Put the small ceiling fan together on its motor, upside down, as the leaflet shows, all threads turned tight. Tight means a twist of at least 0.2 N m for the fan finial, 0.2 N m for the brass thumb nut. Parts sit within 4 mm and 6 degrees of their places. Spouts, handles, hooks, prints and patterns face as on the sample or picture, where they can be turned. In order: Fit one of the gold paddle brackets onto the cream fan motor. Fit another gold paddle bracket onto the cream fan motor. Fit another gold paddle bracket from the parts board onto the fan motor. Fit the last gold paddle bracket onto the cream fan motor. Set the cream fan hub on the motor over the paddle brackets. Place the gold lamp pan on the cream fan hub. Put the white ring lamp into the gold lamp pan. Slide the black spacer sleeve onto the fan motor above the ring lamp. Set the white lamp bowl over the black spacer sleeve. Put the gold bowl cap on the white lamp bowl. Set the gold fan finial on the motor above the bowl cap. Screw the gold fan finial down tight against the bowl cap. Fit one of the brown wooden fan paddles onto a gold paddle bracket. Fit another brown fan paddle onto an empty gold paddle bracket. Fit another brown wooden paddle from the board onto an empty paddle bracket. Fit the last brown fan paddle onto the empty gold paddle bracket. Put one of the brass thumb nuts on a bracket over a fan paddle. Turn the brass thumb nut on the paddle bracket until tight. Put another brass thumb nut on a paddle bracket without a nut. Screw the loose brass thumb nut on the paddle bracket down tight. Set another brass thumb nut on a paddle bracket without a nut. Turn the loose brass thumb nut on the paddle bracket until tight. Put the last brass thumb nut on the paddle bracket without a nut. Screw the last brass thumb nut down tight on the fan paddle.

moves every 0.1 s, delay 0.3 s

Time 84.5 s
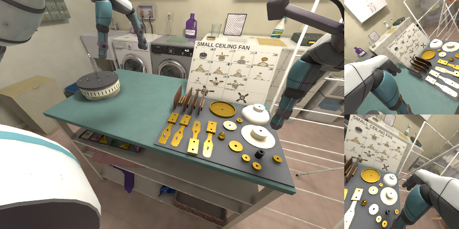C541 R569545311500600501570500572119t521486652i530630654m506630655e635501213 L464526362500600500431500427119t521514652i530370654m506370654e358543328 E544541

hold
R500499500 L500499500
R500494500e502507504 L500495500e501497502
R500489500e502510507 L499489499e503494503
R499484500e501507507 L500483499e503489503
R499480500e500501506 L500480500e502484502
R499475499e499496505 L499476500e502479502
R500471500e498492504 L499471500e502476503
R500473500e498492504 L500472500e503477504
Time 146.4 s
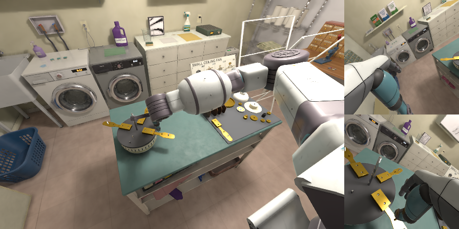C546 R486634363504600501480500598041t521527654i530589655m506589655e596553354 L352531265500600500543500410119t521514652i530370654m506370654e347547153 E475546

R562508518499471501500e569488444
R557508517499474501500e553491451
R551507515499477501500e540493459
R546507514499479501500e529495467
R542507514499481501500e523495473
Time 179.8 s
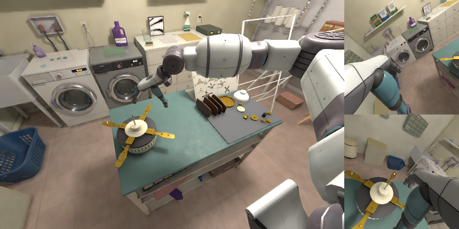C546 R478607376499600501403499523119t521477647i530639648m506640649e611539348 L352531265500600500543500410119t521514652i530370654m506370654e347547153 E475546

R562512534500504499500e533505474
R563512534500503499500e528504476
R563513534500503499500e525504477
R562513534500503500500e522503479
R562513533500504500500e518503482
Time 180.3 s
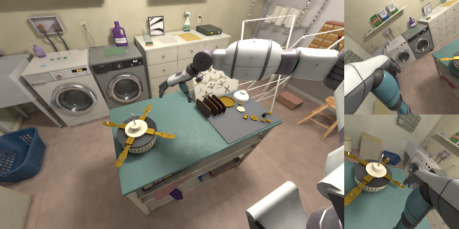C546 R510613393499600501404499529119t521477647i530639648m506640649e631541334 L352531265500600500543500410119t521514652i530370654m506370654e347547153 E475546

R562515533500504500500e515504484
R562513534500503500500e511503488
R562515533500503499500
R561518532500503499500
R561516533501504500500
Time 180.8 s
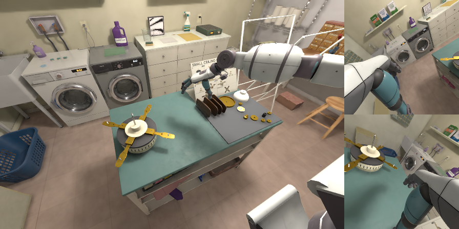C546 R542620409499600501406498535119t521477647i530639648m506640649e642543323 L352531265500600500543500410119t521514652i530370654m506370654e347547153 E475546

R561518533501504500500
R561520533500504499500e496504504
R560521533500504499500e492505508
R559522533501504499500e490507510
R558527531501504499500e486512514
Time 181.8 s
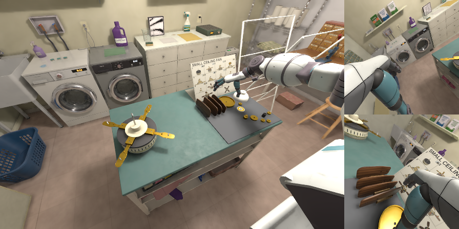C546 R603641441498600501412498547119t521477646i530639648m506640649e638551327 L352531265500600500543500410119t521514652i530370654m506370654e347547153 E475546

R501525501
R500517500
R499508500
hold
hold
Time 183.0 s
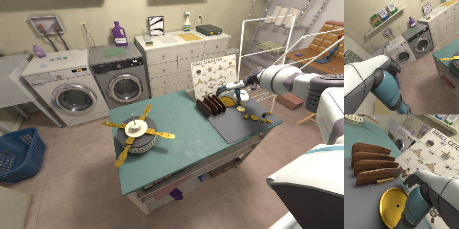C546 R611658445499600502413498550119t521477646i530639648m506640649e629562333 L352531265500600500543500410119t521514652i530370654m506370654e347547153 E475546

R500506500
R500506500
R499506500
R499505500
R500504501
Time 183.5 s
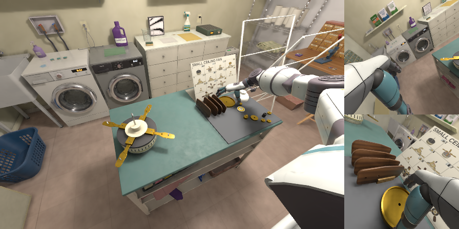C546 R611661445499600502414498550119t521477646i530639648m506640649e629563333 L352531265500600500543500410119t521514652i530370654m506370654e347547153 E475546

R500504500
R500503500
R500502500
hold
hold
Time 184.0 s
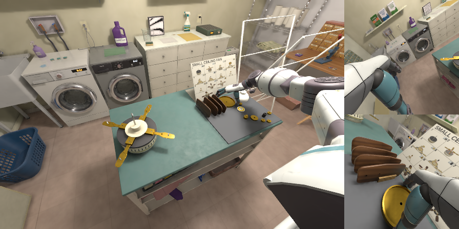C546 R611664445499600502414498550119t521477646i530639648m506640649e628565333 L352531265500600500543500410119t521514652i530370654m506370654e347547153 E475546

hold
Rt500504502i500497502m500496502
Rt500505503i500495503m500495503
Rt500505503i500495503m500495503
Rt500504502i500495503m500495503
Rt500504502i500495503m500495503
Rt500504502i500495503m500495502
Ri500494502m500495501
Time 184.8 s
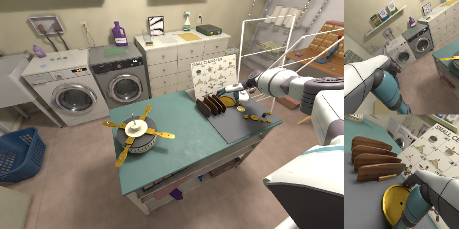C546 R611664445499600502414498550119t521481649i530635651m506636652e627565333 L352531265500600500543500410119t521514652i530370654m506370654e347547153 E475546

Rt500504502i500495502m500494501
Rt501500500i500501500
hold
Rt501503501m500499500
Rt500511503i500496501m500497500
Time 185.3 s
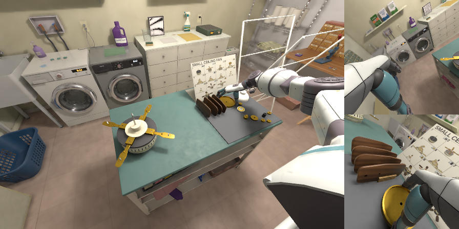C546 R611664445499600502414498550119t521483651i530629654m506630654e628565333 L352531265500600500543500410119t521514652i530370654m506370654e347547153 E475546

Rt499517505i500492503m500495501
Rt499520505i500489503m500493501
hold
hold
Ri499489503m500492501
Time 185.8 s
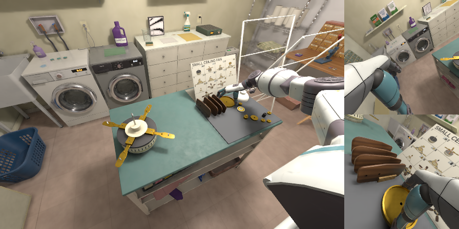C546 R611663445499600502414498550119t521485651i530629654m506628654e628565333 L352531265500600500543500410119t521514652i530370654m506370654e347547153 E475546

Rt501517504
R500500500
R500498500
R500492500
R500485500
R500482500
R499484500
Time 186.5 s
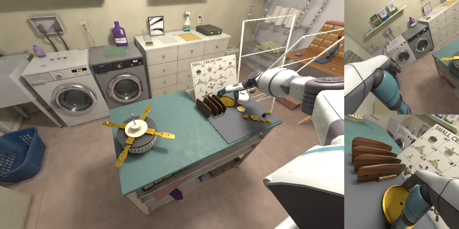C546 R611663445499600502414498550119t521486652i530629654m506628654e628565333 L352531265500600500543500410119t521514652i530370654m506370654e347547153 E475546

R500490500
hold
hold
hold
hold
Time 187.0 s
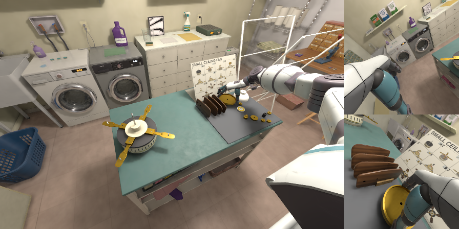C546 R611657445499600502414498550119t521486652i530629654m506628654e631561332 L352531265500600500543500410119t521514652i530370654m506370654e347547153 E475546

R499492500
R498484499
R494472497500497500500
R486465492500494500500
R472460485500491500500
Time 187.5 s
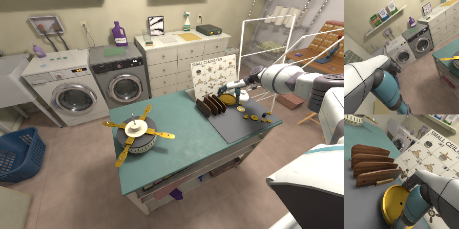C546 R611656445499600502414498550119t521486652i530629654m506628654e631561331 L352531265500600500543500410119t521514652i530370654m506370654e347547152 E475546

R459460477500490500500
R448463472500489500500
R444467470500490500500e513484489
R440472468499490501500e508487493
R440474468499491501500e505490496
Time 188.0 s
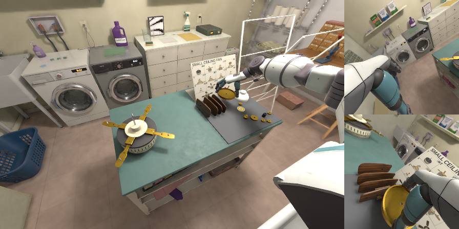C546 R600639440499600502409499541119t521486652i530629654m506628654e638553326 L352531265500600500543500410119t521514652i530370654m506370654e347547152 E475546

R439477468499491501500e503493497
R439478468500491501500e500495501
R438479467499492501500e497496504
R438479467499492501500e495496505
R437480467500492501500e491497510
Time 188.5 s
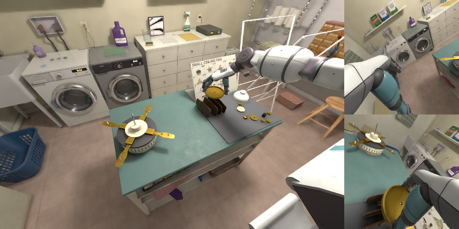C546 R571625424499600503403499525119t521486652i530629654m506628654e643547322 L352531265500600500543500410119t521514652i530370654m506370654e347547153 E475546

R438482467500492501500t499517504e488497513
R438484466499492501500e485498515
R437482467499492501500e482498517
R438483467500492501500e480498519
R438486466500492500500e476498522
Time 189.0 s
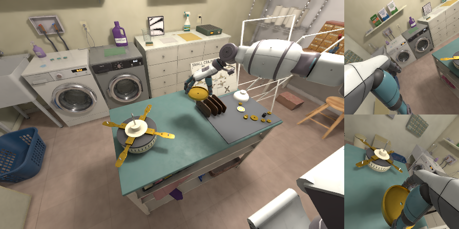C546 R539615408499600503401498511119t521486652i530629654m506628654e640545325 L352531265500600500543500410119t521514652i530370654m506370654e347547153 E475546

R438485467500492500500e473497523
R437484467500492501500e469496524
R437486466500491501500e465497525
R437488466500491501500e461497526
R437488466500491501500e457497526
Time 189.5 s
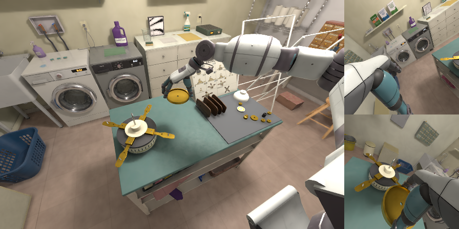C546 R510608393498600502400498498119t520486652i530629654m506628654e629543336 L352531265500600500543500410119t521514652i530370654m506370654e347547152 E475546

R438490467500491500500e454497526
R438491467500489500500e451498525
R442495469500489501500e450500522
R452500474500489501500e457502517
R465506481500490501500e465505512
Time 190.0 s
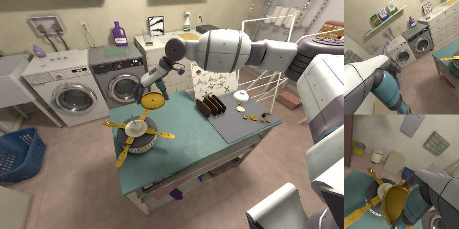C546 R475601374498600502402498482119t520486652i530629654m506628654e608542349 L352531265500600500543500410119t521514652i530370654m506370654e347547153 E475546

R480513488500493501500e478509507
R491515495500496501500e490509503
R498516499e497508500
R501513500e501506499
R500507500
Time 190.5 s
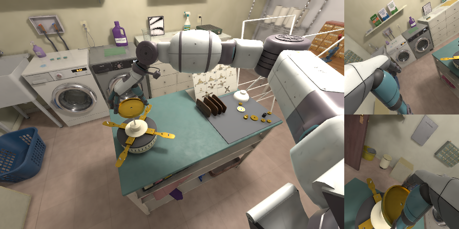C546 R453602362497600502407498465119t520486652i530629654m506628654e588543357 L353531265500600500543500410119t521514652i530370654m506370654e347547153 E475546

hold
hold
hold
hold
R501500500
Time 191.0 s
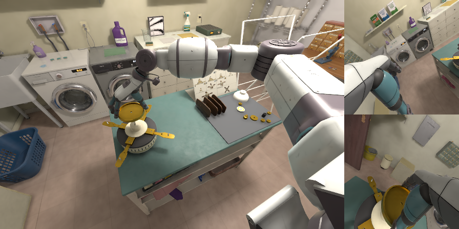C546 R452608362497600502407497463119t520486652i530629654m506628654e587546357 L352531265500600500543500410119t521514652i530370654m506370654e347547153 E475546

R501502500
R501504499
R500505499
R500504500t501516504i499489503
R500504500
R500503500
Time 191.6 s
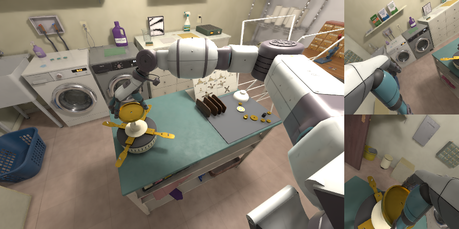C546 R452609362497600502407497463119t520486652i530629654m506628654e587546357 L352531265500600500543500410119t521514652i530370654m506370654e347547153 E475546

hold
R500500500
hold
hold
R500502500
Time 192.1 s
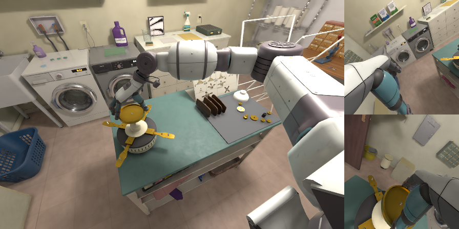C546 R452611362497600502407497463119t521485652i530629654m506628654e587547357 L352531265500600500543500410119t521514652i530370654m506370654e347547153 E475546

R500504500499500500500
R500507500
R500509500
R500513500
R500517500
R500520500e499507500
R500521500t499516504m501493501e499506500
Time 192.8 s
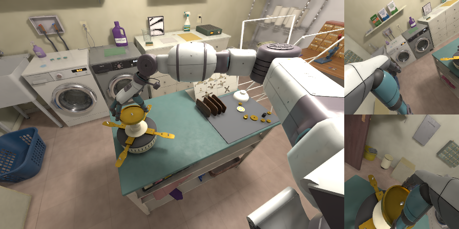C546 R452614362497600501407497463119t521485652i530629654m506628654e587549357 L352531265500600500543500410119t521514652i530370654m506370654e347547153 E475546

R500520500
R500520500
R500519499
R500516499
R500511500
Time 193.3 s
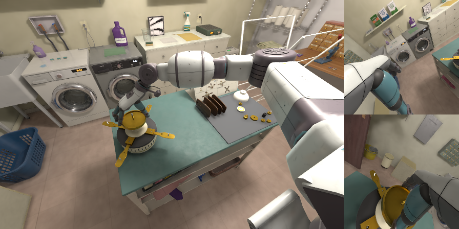C546 R453623362497600501407497463119t521485651i530628654m506628655e586553357 L352531265500600500543500410119t521514652i530370654m506370654e347547153 E475546

R500507500
R500504500
hold
hold
hold
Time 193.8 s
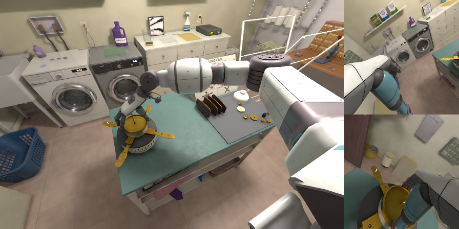C546 R452631362497600501407497463119t520485651i530628654m506628655e586557357 L352531265500600500543500410119t521514652i530370654m506370654e347547153 E475546

Rt500508502i500495501m500497500
Rt501500500i500499500m500499500
Rt500499500i500501500m500501500
hold
Rt499500500i500501500m500502500
Ri500501500
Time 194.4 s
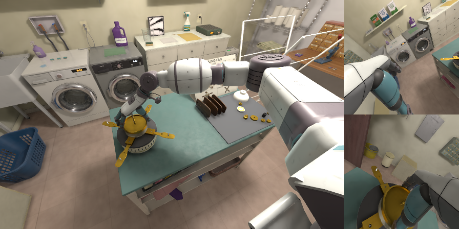C546 R452631362497600501407497463119t520484651i530628654m506628654e585557357 L352531265500600500543500410119t521514652i530370654m506370654e347547153 E475546

Rt500494497i500505498m500506498
Rt501491493i500509495m500509495
Rt501489493i500514492m500510494
Rt500495497i500512494
Rt505500500i500508495
Rt501503501i500499499
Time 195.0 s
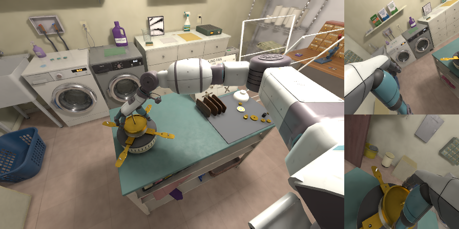C546 R452631362497600501407497463119t520479648i530632653m506634653e586557357 L352531265500600500543500410119t521514652i530370654m506370654e347547153 E475546

Rt502502501
Rt497501500
Rt499500500
hold
R500497500
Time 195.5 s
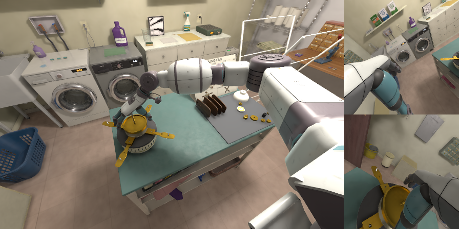C546 R452631362497600501407497463119t523475646i530641647m506641648e585557357 L352531265500600500543500410119t521514652i530370654m506370654e347547153 E475546

R500493500
R500485500e501490501
R500476500e502486501
R500469500e503484501
R500467500e502485501
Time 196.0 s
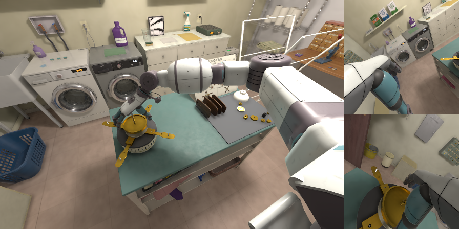C546 R452630362497600501407497463119t522475646i530640647m506641648e586556357 L352531265500600500543500410119t521514652i530370654m506370654e347547153 E475546

R500467500e502485501
R500466500e502485501
R500472500e501488501
R500480500e500491500
R500488500
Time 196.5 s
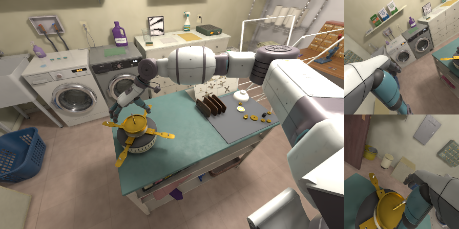C546 R452616362496600501407497463119t522475646i530640647m506641648e587549357 L352531265500600500543500410119t521514652i530370654m506370654e347547153 E475546

hold
hold
hold
hold
R504497502500501500500t500501501i500499501m500498501
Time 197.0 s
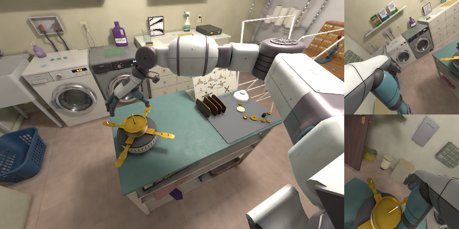C546 R452606362496600501407497463119t522475646i530640647m506641648e587545357 L352531265500600500543500410119t521514652i530370654m506370654e347547153 E475546

R511495504500502500500t500505503i500496503m500495503
R526496509500504500500t500508505i500492505m500491505
R540501514500505500500t500511506i500490506m500489505
R554504519500505500500t500511505i500489505m500489503e546500482
R562506522500505499500t500512503i500489503m500489502e551499478
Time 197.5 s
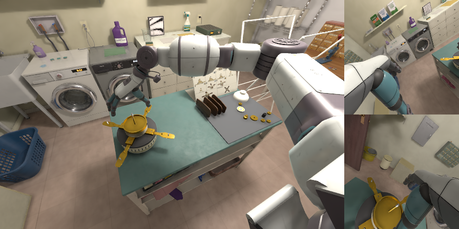C546 R454606363497600501407497465119t522476647i530639648m506639649e589545357 L352531265500600500543500410119t521514652i530370654m506370654e347547153 E475546

R566508524500505499500t500511502i500489502m500490501e552500474
R566509523499505499500t500510500i500491500m500490500e549502472
R565508523500504499500t500510500i500491500m500490500e546501471
R566510523500504499500i500491500m500489500e542501471
R566512523500504499500i500490500m500489500e538501471
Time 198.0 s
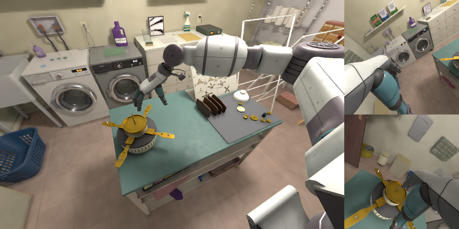C546 R481607372497600501404498473110t521492653i530623655m506622655e612545347 L352531265500600500543500410119t521514652i530370654m506370654e347547153 E475546

R566511524500504499500t500501498i500489500m500489500e535499471
R566511523500504499500t500504500i500489500m500495500e531499472
R566513523499504499500t500508500i500496500m499495500e528500473
R566512523499504499500t500510500i500496500m499497500e524500475
R565512524500504499500t500501500i500500499m500499500e521499477
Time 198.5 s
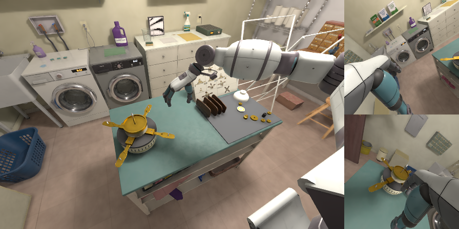C546 R514612384498600502402498480084t521503653i530607655m506606654e633545332 L352531265500600501543500410119t521514652i530370654m506370654e347547153 E475546

R565513523500504499500t500502500i500495500m500497500e518498480
R565513523500504499500i500499500m500499500
R566514523500504499500t500504500
R565514524500504499500t500504500
R565516523500504499500t500501500
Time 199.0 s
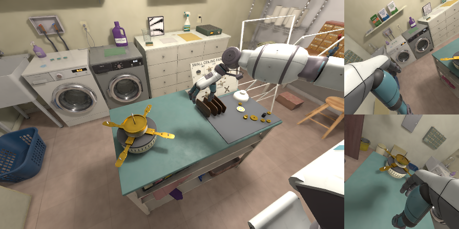C546 R548619395498600501401498487071t521510654i530601654m506602655e645545319 L352531265500600500543500410119t521514652i530370654m506370654e347547153 E475546

R565516523500504499500t500506500i500496500m500497500
R565517523500504499500t500501500i500501500m501500500
R564519523500504499500t500503500i500499500m500499500e498501502
R563521523500504499500t500500499i500502500m500501500
R562521523501504498500
